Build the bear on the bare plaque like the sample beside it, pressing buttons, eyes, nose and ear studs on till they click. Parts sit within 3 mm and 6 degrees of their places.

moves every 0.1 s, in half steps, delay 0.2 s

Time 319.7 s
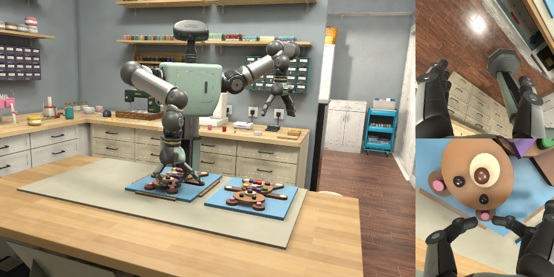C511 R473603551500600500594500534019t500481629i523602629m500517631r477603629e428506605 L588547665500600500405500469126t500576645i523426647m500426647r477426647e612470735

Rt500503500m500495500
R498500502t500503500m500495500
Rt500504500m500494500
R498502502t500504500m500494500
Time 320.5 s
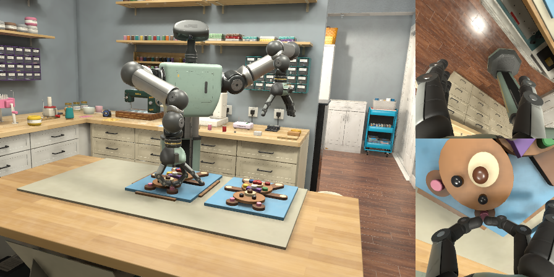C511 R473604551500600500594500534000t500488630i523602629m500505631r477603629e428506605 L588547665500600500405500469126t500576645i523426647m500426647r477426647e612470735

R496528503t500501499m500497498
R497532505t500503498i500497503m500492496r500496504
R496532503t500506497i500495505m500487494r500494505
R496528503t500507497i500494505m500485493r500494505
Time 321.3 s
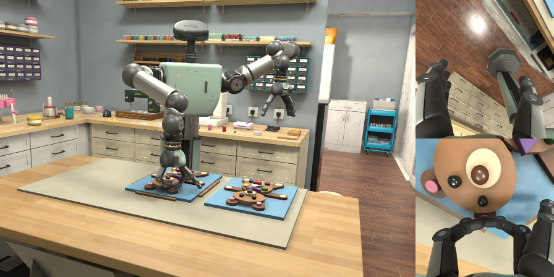C511 R474606551500600500594500534000t500491626i523596634m500503627r477597634e429508605 L588547665500600500405499469126t500576645i523426647m500426647r477426647e612470734

Ri500495504
R496502503i500494503r500495503
R496500503i500495503m500488493r500495503
R496486503t500501499i500499500m500496497r500499500
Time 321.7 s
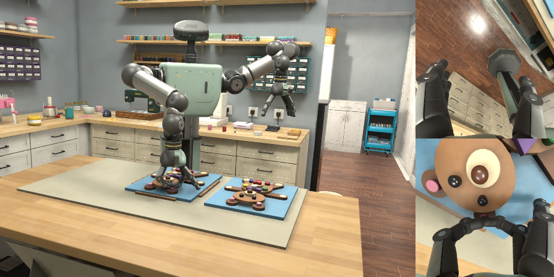C511 R474606551500600500594500534000t500491627i523590639m500503628r477589639e428508605 L588547665500600500405500469126t500576645i523426647m500426647r477426647e612470735

R496466503t500489502i500510493m500513501r500509493
R496438503t500479502i500516488m500526502r500516488
R497418507t500478503i500513491m500527502r500513491
R492404524i500509493m500519501r500508494e483434511
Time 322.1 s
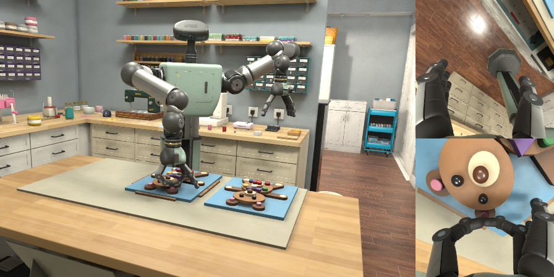C511 R474603551500600500594500534000t500489627i523588640m500504629r477588640e428506605 L588547665500600500405500469126t500576645i523426647m500426647r477426647e612470735

R485402545t500491501r500504497e464420518
R475420571e441424523
R466446594t500498500i500502498r500502498e425444526
R461462603t500499499e423458528
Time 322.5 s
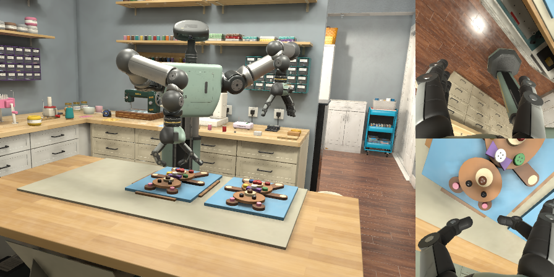C511 R472583555500600500594500534043t500469630i523601631m500530631r477601631e421492607 L588547665500600500405500469126t500576645i523426647m500426647r477426647e612470735

R463468599e434460531
R469474586r500502498e450468528
R477478572
R482482553i500503497
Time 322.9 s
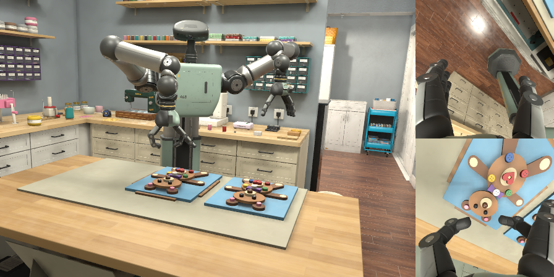C511 R465573576500600499594500534046t500467629i523600631m500531631r477601631e404480614 L588546665500600500405500469126t500576645i523426647m500426647r477426647e612470735

R487488536
R493494519
R495498509
hold
